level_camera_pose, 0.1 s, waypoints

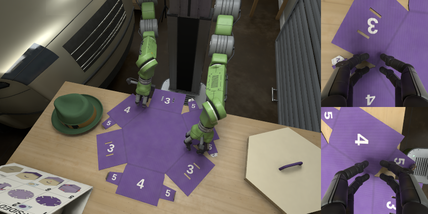R -147 833 587, -21 97 -13, 19 17 97, 24, tips 18 -20 147, 18 20 147, -18 20 147, -18 -21 147. L 104 834 330, -21 97 -15, -95 -16 28, 24, tips 18 20 146, 18 -20 147, -18 -20 147, -18 20 147. Base. Camera 868, -5 83 55, 100 6 0
R463708397479597487519517597024t500500500i500500500m500500500r500500500 L526708333479597485405484528024t500500500i500500500m500500500r500500500 B500500500

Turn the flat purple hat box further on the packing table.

R463711393480597487519517597024t500499500i500501500r500500501 L524712335480597485405485528023t500501501m500501500 B500499500
